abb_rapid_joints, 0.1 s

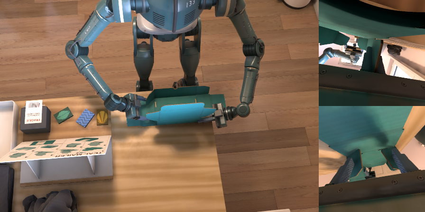R joints 22 45 -41 97 90 -67 110, 394 -140 800, -6 71 -70, -100 -6 2, 89. L joints 26 33 -40 68 117 -67 83, 467 115 796, 4 -94 -33, 100 4 -1, 3. Torso joints 412. Base. Camera 965 -156 2323, -36 5 -93, 8 100 2
T_ROB_R: MoveAbsJ [21.8,44.8,-40.9,96.9,90.4,-67.4,109.6], vmax, fine, tool0;
T_ROB_R: g_MoveTo 88.9;
T_ROB_L: MoveAbsJ [26.3,32.8,-39.6,68.2,117.5,-66.5,82.8], vmax, fine, tool0;
T_ROB_L: g_MoveTo 2.7;
Set_torso [412.3];
Set_base [0.0,0.0,0.0];

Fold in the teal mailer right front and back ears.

T_ROB_R: MoveAbsJ [21.9,43.7,-41.2,97.6,88.5,-65.8,111.3], vmax, fine, tool0;
T_ROB_R: g_MoveTo 78.9;
T_ROB_L: MoveAbsJ [26.0,32.9,-39.6,68.7,117.2,-65.9,82.9], vmax, fine, tool0;
T_ROB_L: g_MoveTo 0.3;
Set_base [0.0,-0.1,0.0];
